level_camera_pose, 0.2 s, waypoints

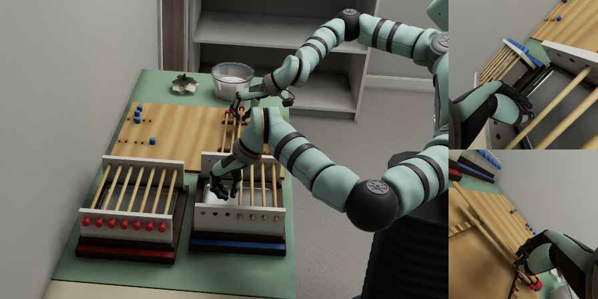R 84 832 1462, -22 97 9, -97 -23 6, 4, tips 13 32 105, 20 48 105, 5 48 105. L 46 808 1069, 17 99 0, 98 -17 -4, 3, tips 13 -31 105, 20 -47 106, 5 -47 105. Base. Camera 890, 2 54 84, 100 -4 0
R521708615478597509403477506004t500500500i500500500m500500500 L511702517517599500598483496003t500500500i500500500m500500500 B500500500

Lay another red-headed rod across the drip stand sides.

R517703607478597509403478505000t501510496i499496499m500496499
